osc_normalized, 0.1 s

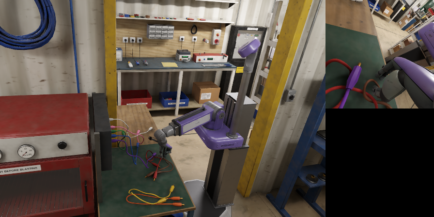R 461 101 19, 10 20 -97, -74 -64 -21, 22, tips 15 28 122, 24 65 123, 7 66 123, -8 31 78, -18 32 70. Base. Camera 954 1485 1157, -28 -85 -45, -96 28 8

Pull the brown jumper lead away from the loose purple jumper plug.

[0.000, 0.000, 0.000, 0.000, 0.000, 0.000, 0.62, -0.001, 0.020, 0.000, 0.000, -0.018, -0.004, -0.003, -0.015, 0.000, 0.000, 0.000, 0.000, 0.000, 0.000, 0.000, 0.000, 0.000, 0.000]
